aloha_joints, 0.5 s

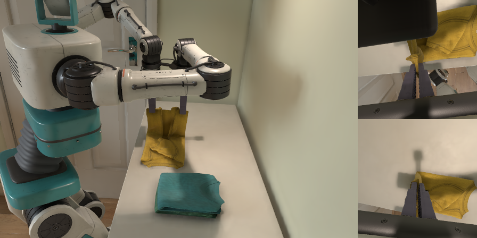R joints 93 32 -89 102 -90 83 109, 471 -83 142, 11 13 -99, -62 -77 -17, 5. L joints 115 4 -110 103 107 -76 53, 377 -8 141, 10 12 -99, -61 -77 -16, 7. Torso joints 307. Base. Camera -167 -898 630, 54 71 -45, 81 -59 5
[2.015, 0.066, -1.914, 1.789, 1.864, -1.322, 0.929, 0.06, 1.626, 0.567, -1.559, 1.785, -1.572, 1.444, 1.897, 0.04, 0.307, 0.000, 0.000, 0.000]

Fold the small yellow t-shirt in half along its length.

[2.027, 0.145, -1.936, 1.859, 1.856, -1.314, 0.992, 0.05, 1.634, 0.458, -1.573, 1.700, -1.557, 1.433, 1.844, 0.00, 0.308, 0.000, 0.000, -0.082]
